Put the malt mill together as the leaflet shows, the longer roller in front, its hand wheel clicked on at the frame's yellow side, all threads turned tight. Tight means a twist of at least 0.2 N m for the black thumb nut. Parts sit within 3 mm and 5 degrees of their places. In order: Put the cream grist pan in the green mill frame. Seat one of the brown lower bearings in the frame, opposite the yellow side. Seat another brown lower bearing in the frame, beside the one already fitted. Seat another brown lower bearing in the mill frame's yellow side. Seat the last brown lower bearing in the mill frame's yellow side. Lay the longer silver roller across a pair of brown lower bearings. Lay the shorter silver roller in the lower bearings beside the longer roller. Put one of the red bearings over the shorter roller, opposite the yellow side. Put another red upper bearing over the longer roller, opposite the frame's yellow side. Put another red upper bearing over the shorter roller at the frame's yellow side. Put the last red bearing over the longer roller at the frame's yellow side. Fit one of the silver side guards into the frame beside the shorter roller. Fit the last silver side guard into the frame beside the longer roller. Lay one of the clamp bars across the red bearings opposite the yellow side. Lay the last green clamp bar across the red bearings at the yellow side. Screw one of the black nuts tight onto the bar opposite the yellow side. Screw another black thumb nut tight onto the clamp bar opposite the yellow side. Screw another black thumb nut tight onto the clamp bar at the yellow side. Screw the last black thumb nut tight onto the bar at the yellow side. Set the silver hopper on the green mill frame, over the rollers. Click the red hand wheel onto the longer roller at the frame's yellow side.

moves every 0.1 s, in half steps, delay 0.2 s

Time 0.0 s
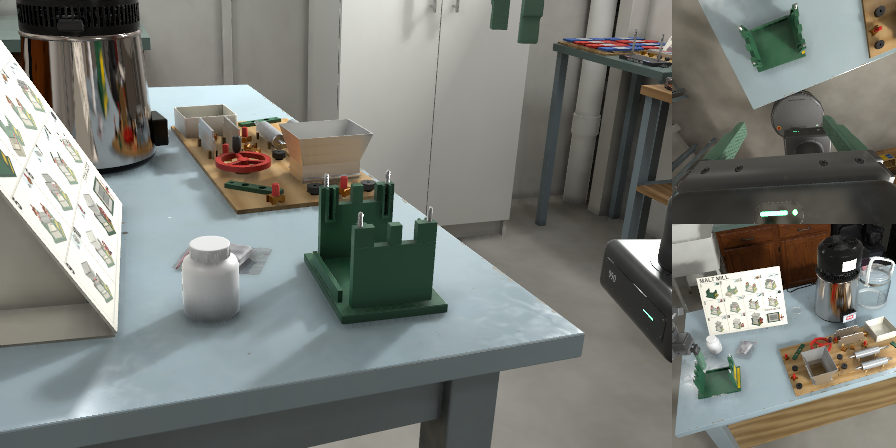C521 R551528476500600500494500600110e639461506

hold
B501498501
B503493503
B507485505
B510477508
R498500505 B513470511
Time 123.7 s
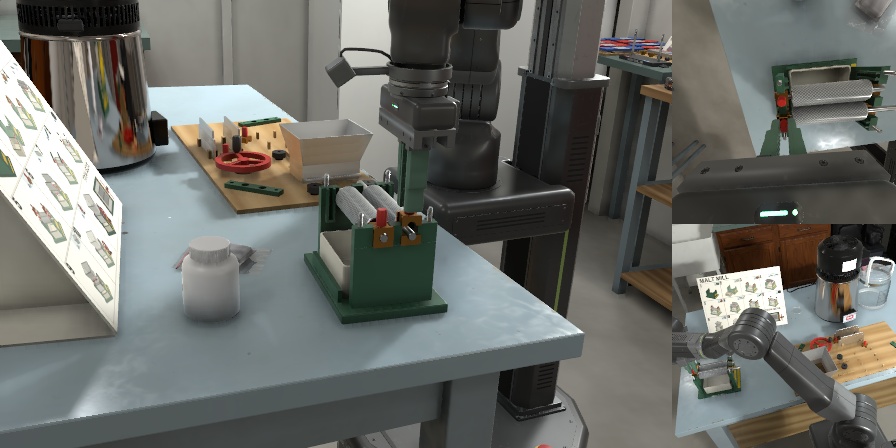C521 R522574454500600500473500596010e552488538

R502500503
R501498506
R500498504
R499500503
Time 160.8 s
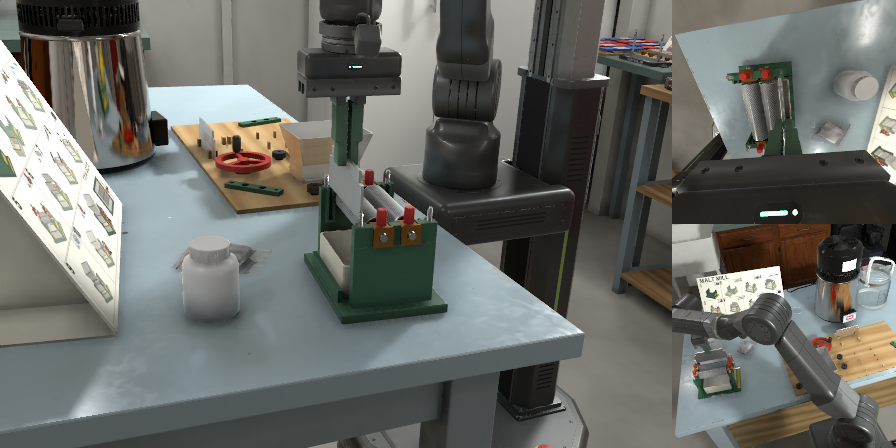C521 R504565467500600500404500473003e545482547

R502496503
hold
R500498504
R500498504
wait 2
R502500503
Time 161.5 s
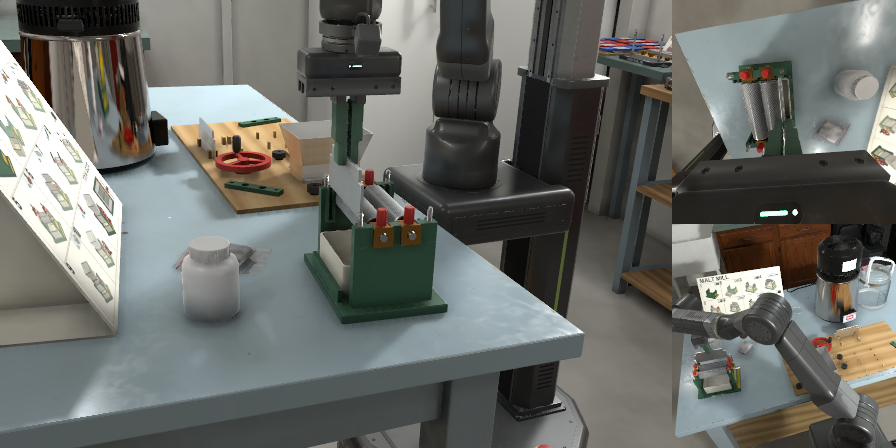C521 R504565468500600500404500473003e545482548

R503504505
R503506505
R502506503
R500504500
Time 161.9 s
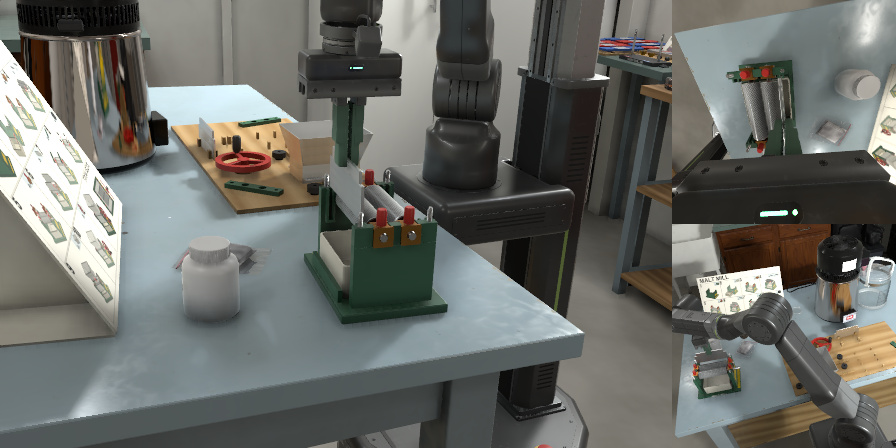C521 R504565468500600500404500473003e545482548

R499500498
R500498500
R503498505
hold
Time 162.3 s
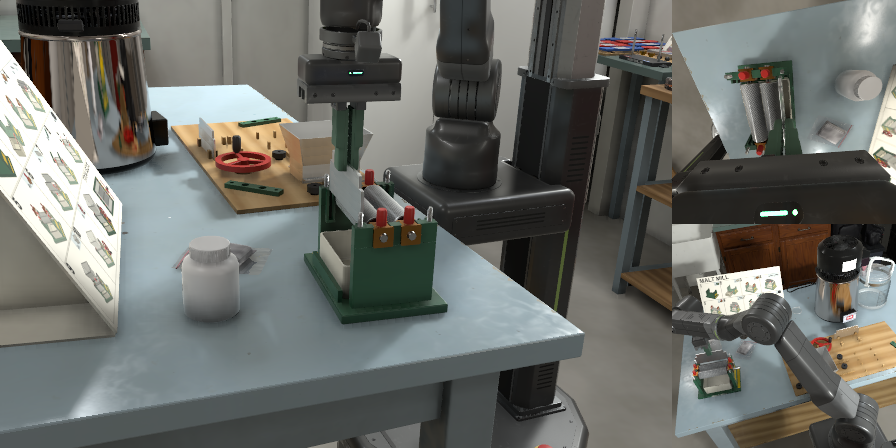C521 R504566468500600500404500473003e545482547

R499498503
hold
R500498500
R503498501
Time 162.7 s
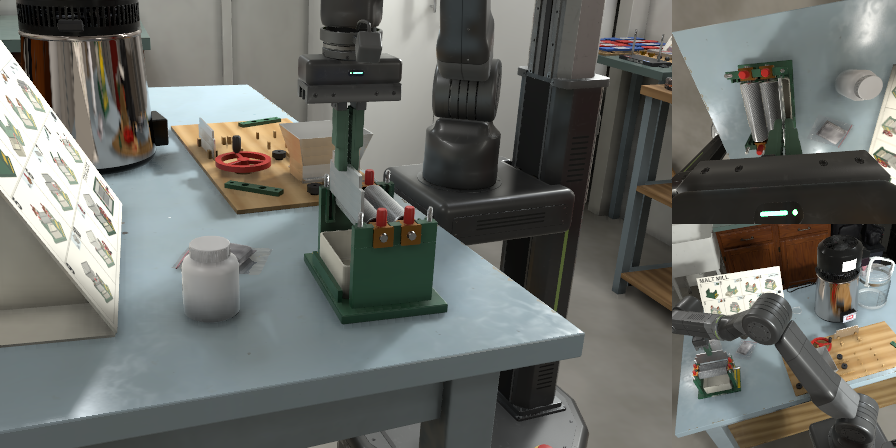C521 R504567468500600500404500473003e545482547

R503498505
R501500506
R499504503
R500508500
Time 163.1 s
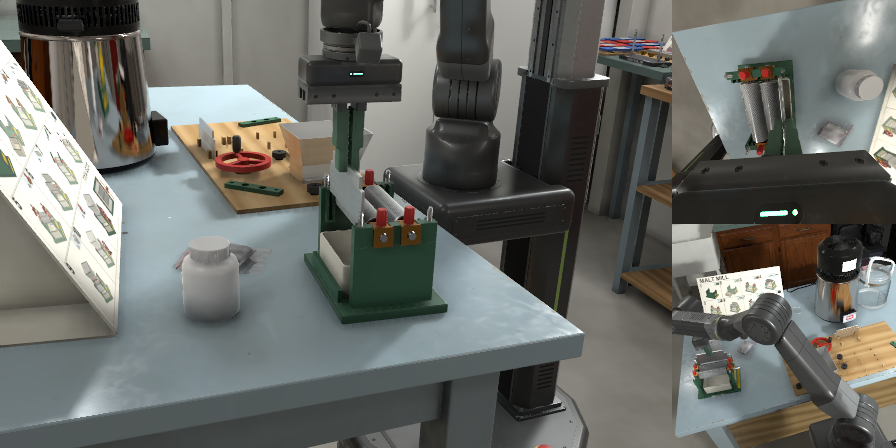C521 R504567468500600500404500473003e545482547

R501508502
R502508503
R502508503
R501508502
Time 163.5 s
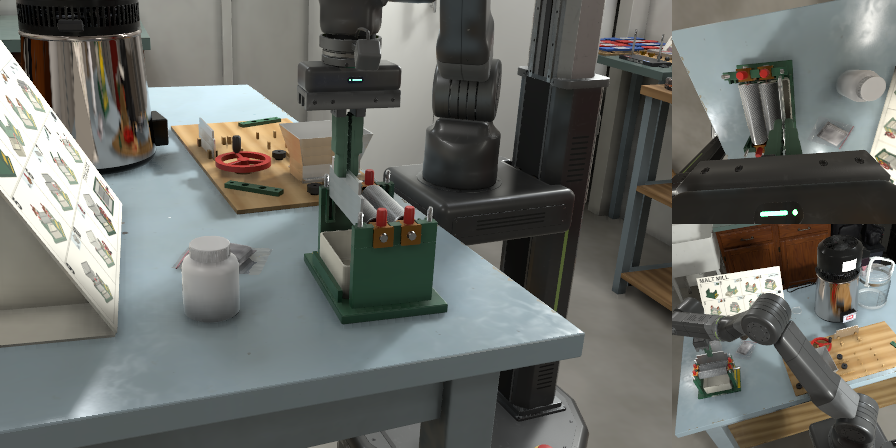C521 R504569468500600500404500473003e545482547

R501508502
R501508502
R502508503
R502508503
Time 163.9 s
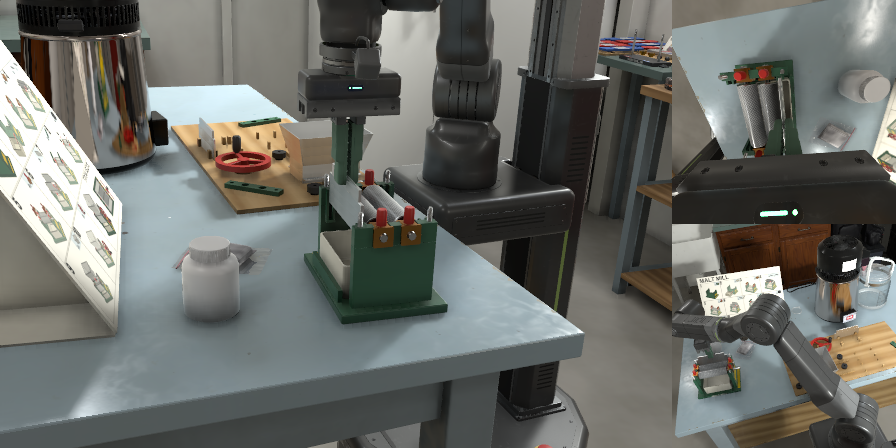C521 R504571468500600500404500473003e545483546

R501508502
R501508502
R499508503
R499508503
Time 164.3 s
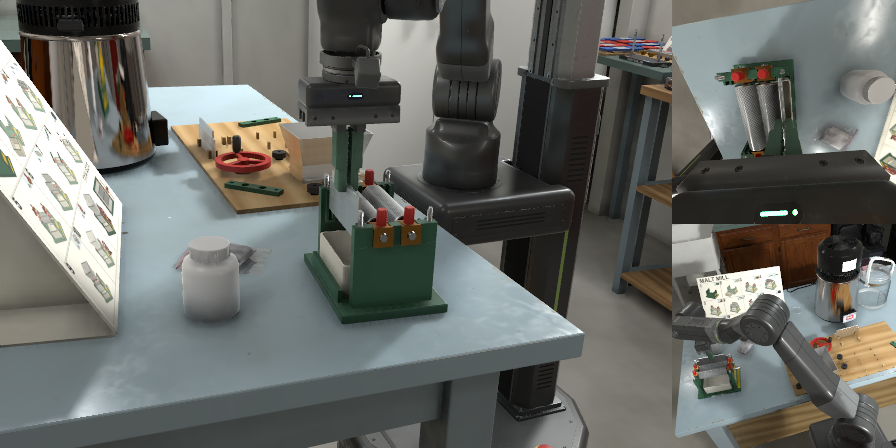C521 R504573468500600500404500473003e545483546

R501508502
R502508503
R502508503
R501506502
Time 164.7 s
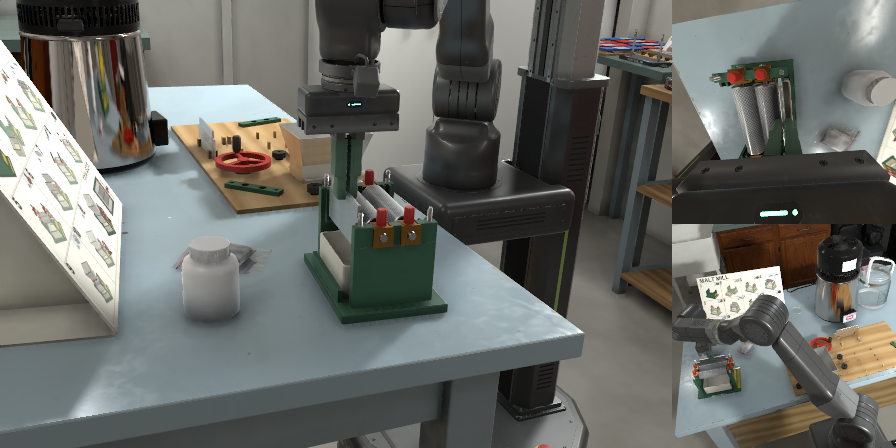C521 R504576468500600500404500473003e545484545

hold
R501500502
hold
hold
R501500502500500500511
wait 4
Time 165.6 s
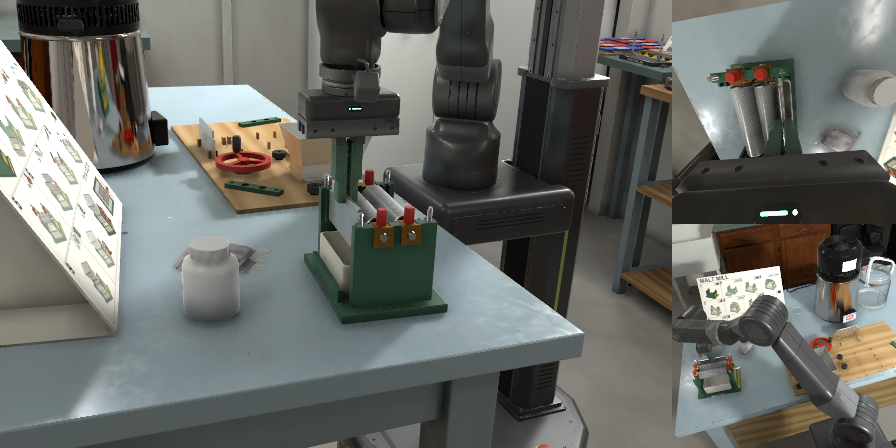C521 R504577468500600500404500473003e545484545

hold
R499490503
R499474503
R496460514500500500510
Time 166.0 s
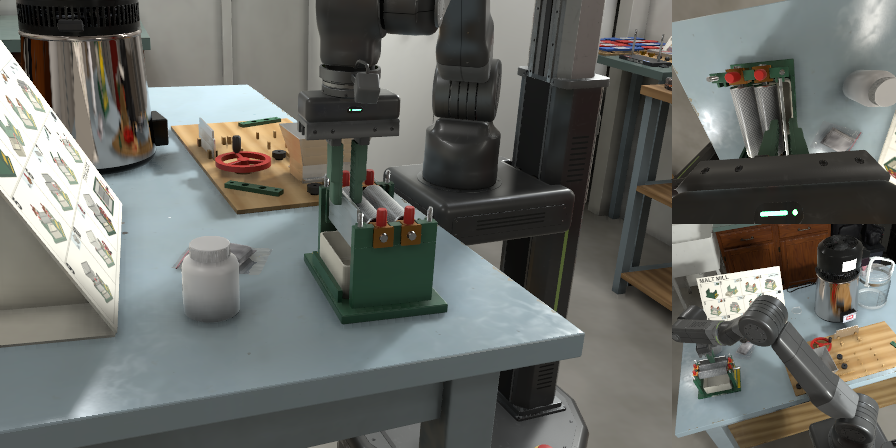C521 R504577468500600500404500473014e545484545

R487454537
R474462563
R464478587500498500500
R459492599
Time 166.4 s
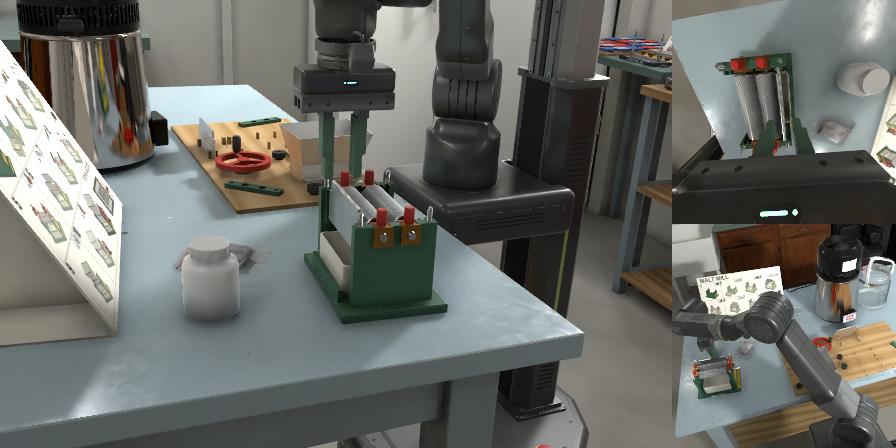C521 R502569473500600500404500473024e545481549

R455500603
R455502603500498500500
R455502603
R457502602
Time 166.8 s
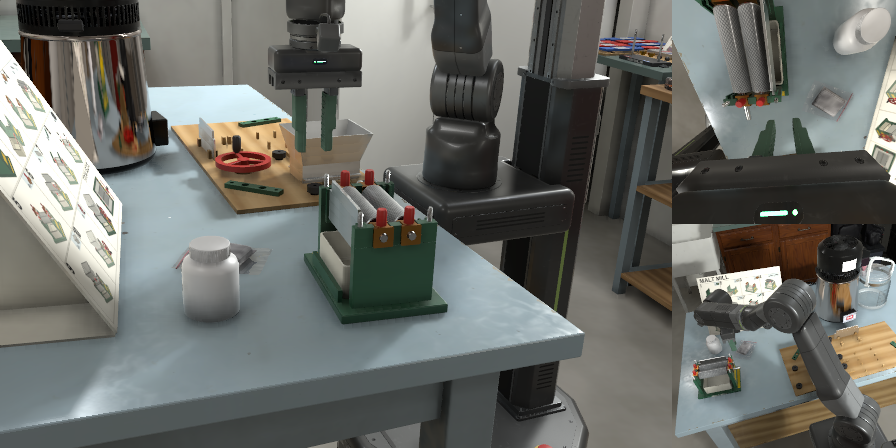C521 R493568494500600500404500472024e543474562

R457502602501498502500
R455502603
R455502603500498500500
R456502601
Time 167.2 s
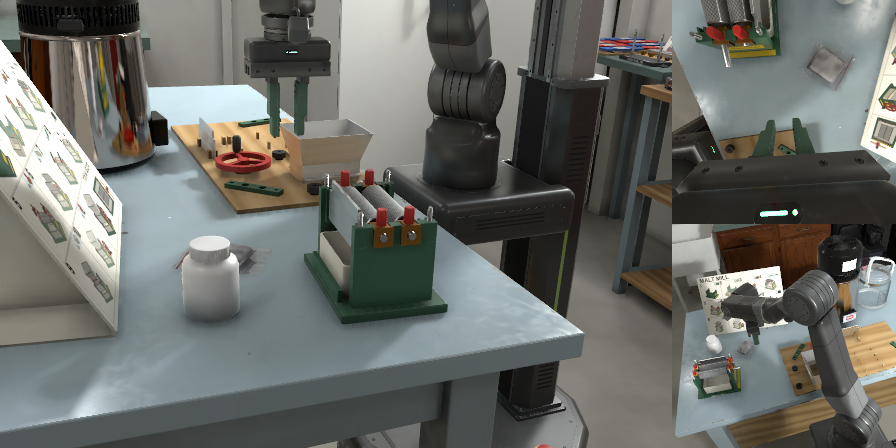C521 R483568516500600500404500470024e542469574

R456502601503498501500
R455502603503498501500
R457502602500498500500
R456500601500498500500
